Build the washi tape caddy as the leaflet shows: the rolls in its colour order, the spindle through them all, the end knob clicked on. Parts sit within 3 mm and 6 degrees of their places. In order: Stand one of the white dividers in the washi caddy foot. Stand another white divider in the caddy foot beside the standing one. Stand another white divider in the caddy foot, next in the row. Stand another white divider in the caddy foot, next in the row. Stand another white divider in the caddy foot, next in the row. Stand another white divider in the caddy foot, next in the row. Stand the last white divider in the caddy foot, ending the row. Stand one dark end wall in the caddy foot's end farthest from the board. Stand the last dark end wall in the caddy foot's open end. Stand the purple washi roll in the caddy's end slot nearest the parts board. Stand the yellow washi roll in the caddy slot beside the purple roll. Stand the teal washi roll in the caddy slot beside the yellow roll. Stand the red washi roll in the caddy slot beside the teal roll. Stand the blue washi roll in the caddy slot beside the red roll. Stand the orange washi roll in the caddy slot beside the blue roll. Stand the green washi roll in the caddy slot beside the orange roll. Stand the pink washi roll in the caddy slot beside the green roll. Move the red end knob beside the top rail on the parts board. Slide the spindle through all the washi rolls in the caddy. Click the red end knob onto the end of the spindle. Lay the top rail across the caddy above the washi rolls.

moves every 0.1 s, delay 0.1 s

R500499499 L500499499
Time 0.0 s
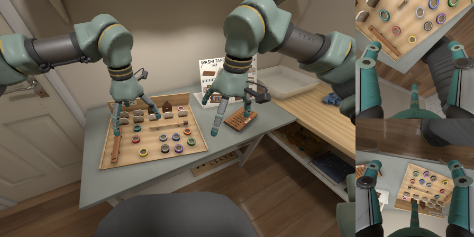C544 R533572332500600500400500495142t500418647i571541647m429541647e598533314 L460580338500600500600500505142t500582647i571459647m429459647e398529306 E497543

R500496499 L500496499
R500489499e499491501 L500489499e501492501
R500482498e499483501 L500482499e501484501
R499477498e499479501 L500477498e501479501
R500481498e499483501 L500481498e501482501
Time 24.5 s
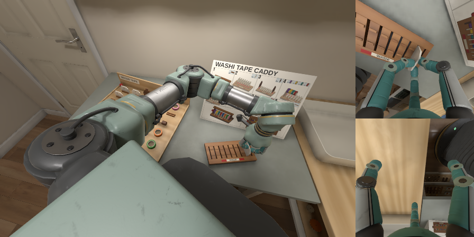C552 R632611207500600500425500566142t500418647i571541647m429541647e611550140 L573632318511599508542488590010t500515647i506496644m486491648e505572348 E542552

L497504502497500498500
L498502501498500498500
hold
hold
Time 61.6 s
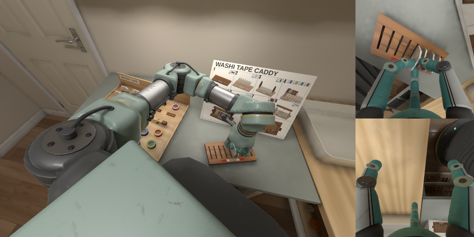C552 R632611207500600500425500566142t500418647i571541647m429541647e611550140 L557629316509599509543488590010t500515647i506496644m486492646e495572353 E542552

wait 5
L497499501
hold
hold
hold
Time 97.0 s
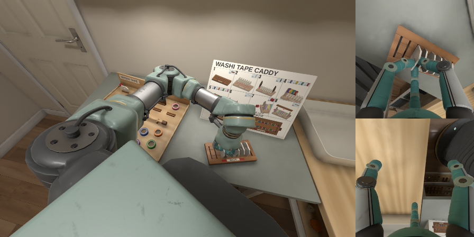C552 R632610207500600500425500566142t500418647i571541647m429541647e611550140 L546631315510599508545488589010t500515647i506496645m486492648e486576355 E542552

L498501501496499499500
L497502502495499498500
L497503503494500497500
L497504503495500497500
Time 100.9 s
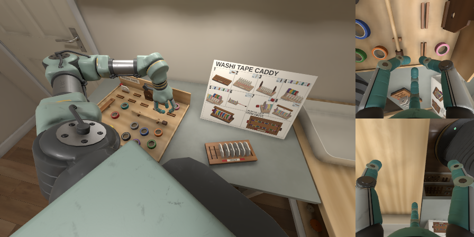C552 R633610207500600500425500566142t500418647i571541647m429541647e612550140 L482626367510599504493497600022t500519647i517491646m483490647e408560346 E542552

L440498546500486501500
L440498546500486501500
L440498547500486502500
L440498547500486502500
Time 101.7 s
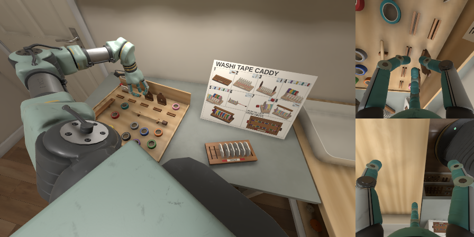C552 R633610207500600500425500566142t500418647i571541647m429541647e612550140 L443625397506600505463497593022t500519647i517491646m483490647e399554338 E542552

L441499546501486502500
L442500545501486502500
L448505540501488501500
L458509532500490501500
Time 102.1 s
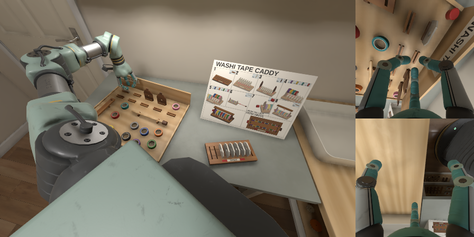C552 R633610207500600500425500566142t500418647i571541647m429541647e612550140 L425625413504600506449497586022t500519647i517491646m483490647e403557342 E542552

L472508520500493501500
hold
hold
L499499500
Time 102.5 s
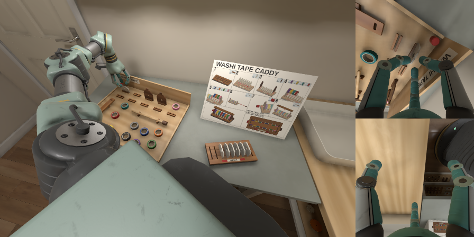C552 R633610207500600500425500566142t500418647i571541647m429541647e612550140 L414628421503600506441497581022t500519647i517491646m483490647e411561347 E542552

hold
hold
hold
hold
hold
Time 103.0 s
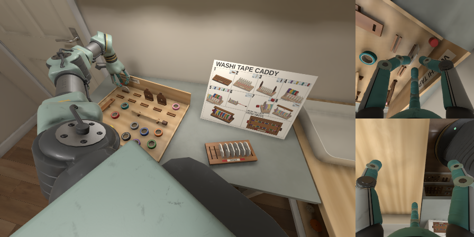C552 R633610207500600500425500566142t500418647i571541647m429541647e612550140 L413628421503600506441497581022t500519647i517491646m483490647e412561348 E542552

L501498498
hold
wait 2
L501509497
L502519496e502504500
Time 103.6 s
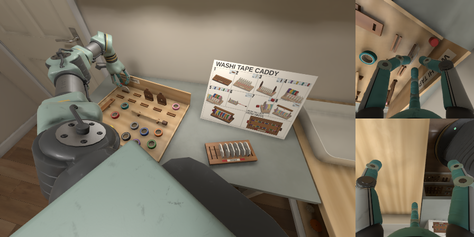C552 R633610207500600500425500566142t500418647i571541647m429541647e612550140 L414628421503600506441497581022t500519647i517491646m483490647e412561347 E542552

L502519496
hold
hold
hold
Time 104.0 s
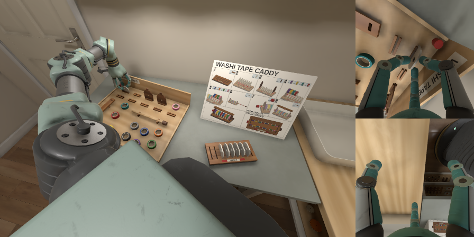C552 R633610207500600500425500566142t500418647i571541647m429541647e612550140 L414634420503600506441497581022t500519647i517491646m483490647e412563347 E542552

L500499499
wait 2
Lt500496500i493503499m503502500
hold
Lt500497500i493504499m503502500
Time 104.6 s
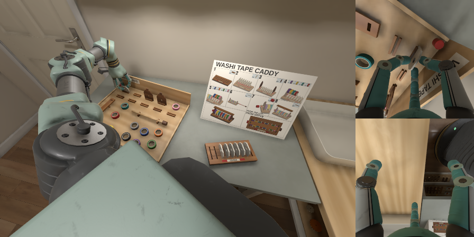C552 R633610207500600500425500566142t500418647i571541647m429541647e612550140 L414634420503600506441497581021t500518647i516491646m484490647e412563348 E542552

Li493504498
Li493505497
Li492505496
Li491505495m501500499
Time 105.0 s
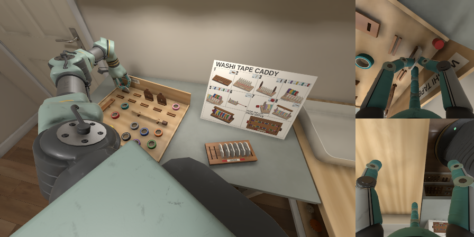C552 R633610207500600500425500566142t500418647i571541647m429541647e612550140 L414634421503600506441497581011t500516647i508495645m486492647e412563348 E542552

Li491505494m502499499
Lt500499499i490506494m503499499
Lt500498499m504498499
Lt500497498i490505494m505498499
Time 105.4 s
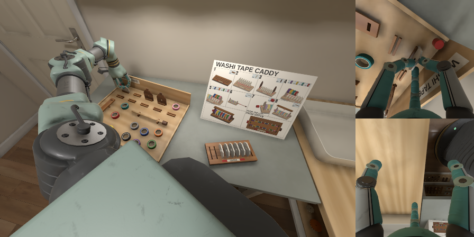C552 R633610207500600500425500566142t500418647i571541647m429541647e612550140 L414634421503600506441497581010t500516647i506497644m486493647e412563348 E542552

Lt500496498m506497499
hold
hold
L503486496501501500500
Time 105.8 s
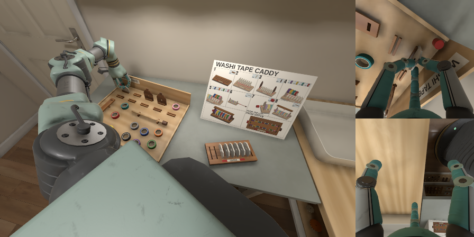C552 R633610207500600500425500566142t500418647i571541647m429541647e612550140 L414634421503600506441497581010t500516646i506496644m486492647e412563348 E542552

L508476492501502500500
L521473481501505500500
L535479469501508500500
L546487458501512500500
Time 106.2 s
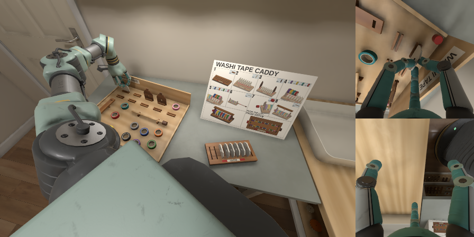C552 R633610207500600500425500566142t500418647i571541647m429541647e612550140 L417629419503600507443496582010t500516646i506496644m486492647e408560345 E542552

L553493452501513500500
L556495450501514499500
L558497449500514499500
L558497449500515499500
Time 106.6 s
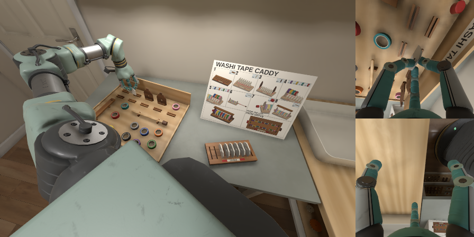C552 R633610207500600500425500566142t500418647i571541647m429541647e612550140 L432626406503600508454494589010t500515646i506496644m486492647e399554339 E542552

L558497449500515499500
L557497449501515499500
L557497449501514499500
L557497449501514499500
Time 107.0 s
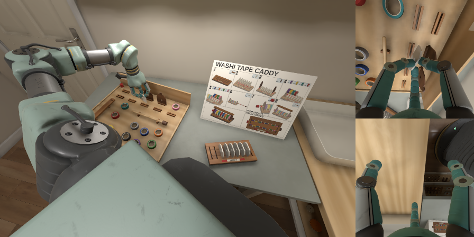C552 R633611207500600500425500566142t500418647i571541647m429541647e612550140 L451626390505600508469493595010t500515646i506496644m486492647e398553338 E542552

L557497450501514499500
L558497450501515499500
L557497450501515500500
L557498450501515500500e533520523
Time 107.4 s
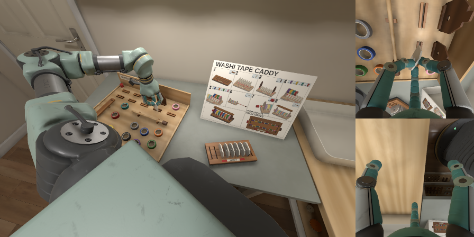C552 R633611207500600500425500566142t500418647i571541647m429541647e612550140 L470625374507599509484492598010t500515646i506496644m486492647e402556341 E542552

L557497450501514500500e542520526
L557497450501514500500
L557497450501514500500
L557497450501515499500
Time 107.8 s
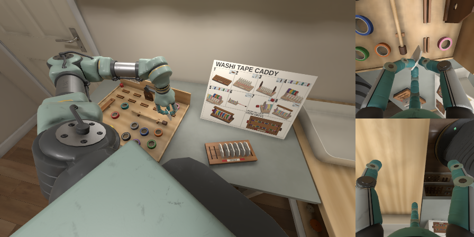C552 R633610207500600500425500566142t500418647i571541647m429541647e612550140 L488624358508599509500491600010t500515646i506496644m486492647e413563349 E542552

L557497450500515499500
L556497450500515499500
L556497450501514500500
L556498450501514500500
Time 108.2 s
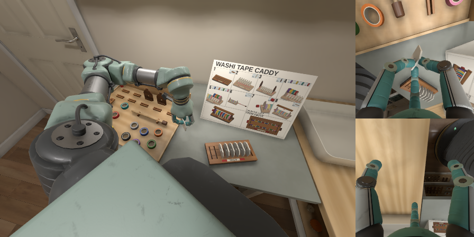C552 R633610207500600500425500566142t500418647i571541647m429541647e611550140 L507624343510599509516490598010t500515646i506496644m486492647e433569357 E542552

L557497450501514500500
L557498450501515499500
L556500451501514499500
L547508458501512499500
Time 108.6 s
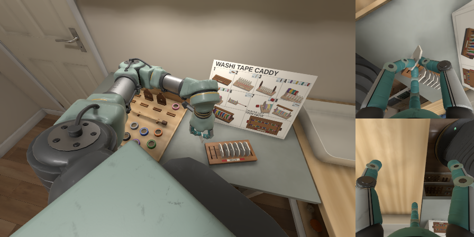C552 R633610207500600500425500566142t500418647i571541647m429541647e611550140 L525623327511599508532489594010t500515646i506496644m486492647e460574360 E542552

L537517467501510499500e552506490
L522518479e532503492
hold
hold
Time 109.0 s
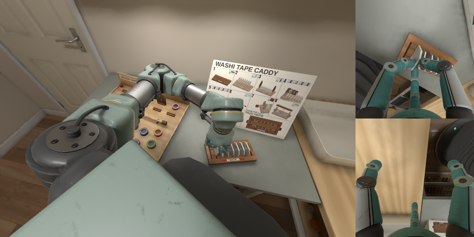C552 R632610207500600500425500566142t500418647i571541647m429541647e611550140 L539628316512599508543487590010t500515646i506496644m486492647e479576357 E542552

L499501499
hold
hold
hold
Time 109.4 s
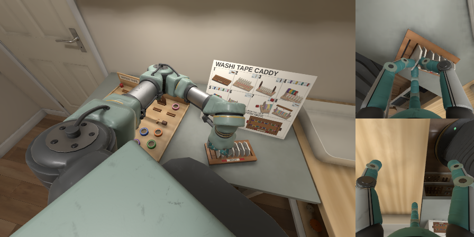C552 R632611207500600500425500566142t500418647i571541647m429541647e611550140 L540629315513599508543487589010t500515646i506496644m486492647e481576357 E542552

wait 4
L498499501
hold
hold
L498499500
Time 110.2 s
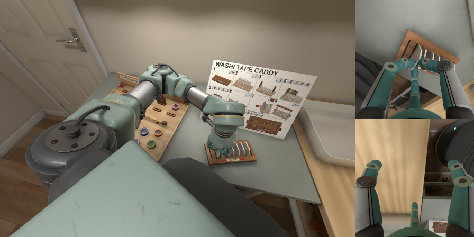C552 R632611207500600500425500566142t500418647i571541647m429541647e611550140 L540629315513599508543487589010t500515646i506496644m486492647e480576357 E542552

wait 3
L498500499
L498501499
L498502499
L498502500
L498503500
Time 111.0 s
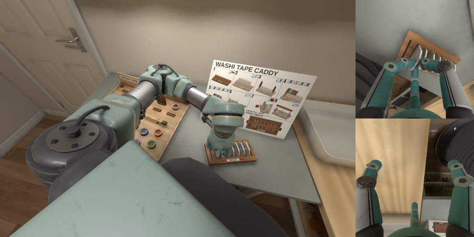C552 R632611207500600500425500566142t500418647i571541647m429541647e611550140 L539630315513599508543487589010t500515646i506496644m486492647e480576357 E542552

L499503500
L499503500
L499503500
L499502499
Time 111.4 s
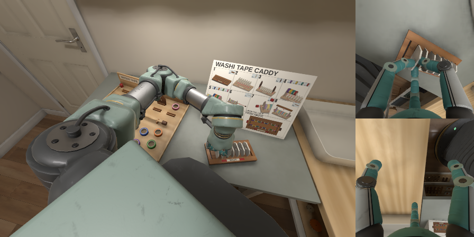C552 R632611207500600500425500566142t500418647i571541647m429541647e611550140 L539631315513599508543487589010t500515646i506496644m486492647e480577357 E542552

L498501499499501500500
L498501500497501500500
L498502502495500500500
L499503503494500500500
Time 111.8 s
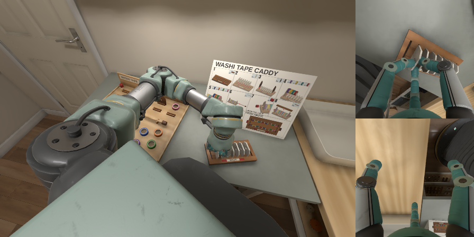C552 R632611207500600500425500566142t500418647i571541647m429541647e611550140 L539632315513599507544488589010t500515646i506496644m486492647e479578357 E542552

L499503503495500500500
L499504502496500500500
L499503501497500500500
hold
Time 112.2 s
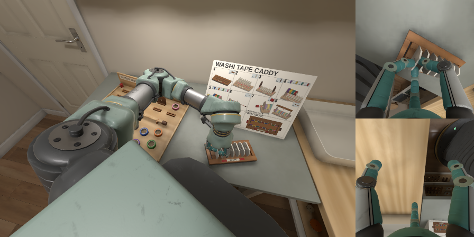C552 R632611207500600500425500566142t500418647i571541647m429541647e611550140 L539633315513599501544493590010t500515646i506496644m486492647e476580357 E542552

hold
hold
L498499500t500505501i504498501m498499500
Lt500508501i505497500m497498500
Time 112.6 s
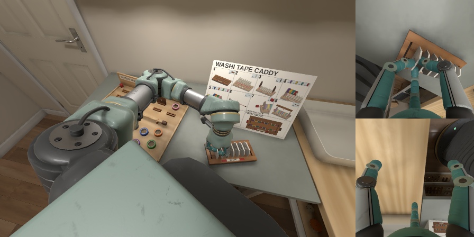C552 R632611207500600500425500566142t500418647i571541647m429541647e611550140 L539634315512599500544495590010t500515646i506496644m486492647e475581357 E542552

Lt500510501m495497500
Lt500505500i505497499
L499499500t500498500i506497500m499499500
Lt500495500i508496502m501500500
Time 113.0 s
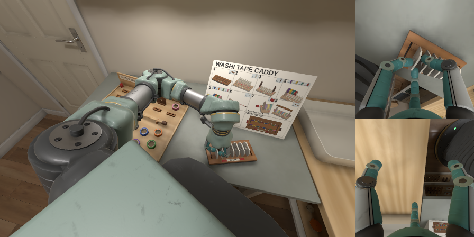C552 R632611207500600500425500566142t500418647i571541647m429541647e611550140 L539634315512599500544495590023t500525647i511493644m482490647e475581357 E542552

Lm502501500
Li503498502
hold
hold
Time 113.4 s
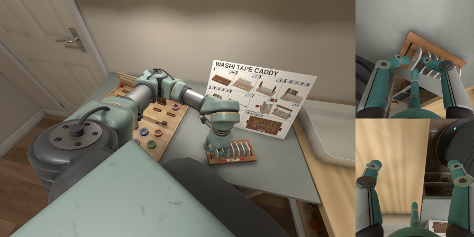C552 R632611207500600500425500566142t500418647i571541647m429541647e611550140 L539634315512599500544495590024t500520647i518489646m483490647e475581357 E542552

L495486505500498500500i498501501
L489474511500495500500
L477470526500490500500
L466475539500485500500
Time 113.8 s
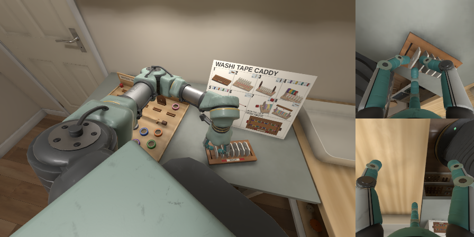C552 R632611207500600500425500566142t500418647i571541647m429541647e611550140 L538630317513599500541495591023t500520647i517490647m483490647e474579357 E542552

L457482549500481501500
L454487553499479501500
L453489555499478501500
L453491555500478501500
